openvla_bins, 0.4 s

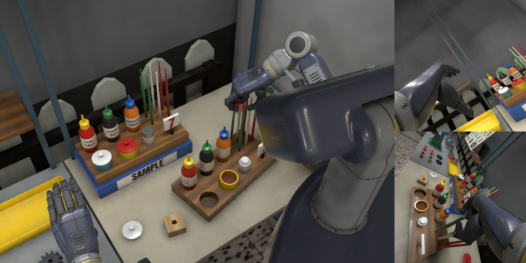R 123 -58 1204, -12 67 74, -98 3 -19, 12, tips 17 28 106, 18 66 108, 6 43 74, -10 40 66, -21 39 59. L -256 162 946, -35 -26 90, 20 92 35, 96, tips 15 12 123, 21 -106 124, 4 -106 125, -13 -107 122, -28 -104 102. Base. Camera 1070, 0 -66 -75

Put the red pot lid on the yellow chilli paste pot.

128 111 109 128 128 128 32 128 128 128 128 128 128 128 128 128 128 128 128 128 128 128 128 128 128 128 128 128 255 128 128 128 128 128 128 128 128 128 128 128 128 128 128 128 128 128 128
